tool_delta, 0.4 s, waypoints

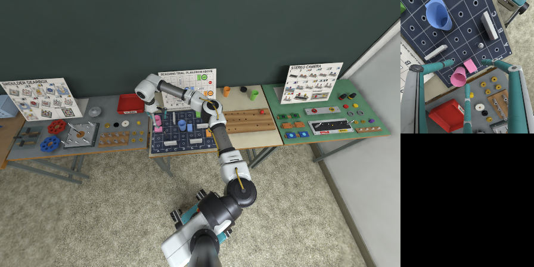R -277 882 564, 1 100 0, -83 1 -56, 80, tips 0 -46 200, 40 23 199, -40 24 200. Base. Head -36 62. Camera 1030, 1 88 47, 100 -1 0

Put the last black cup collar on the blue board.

R499494501499500500501t500499500i500500500m500500500 B501401499 E501500
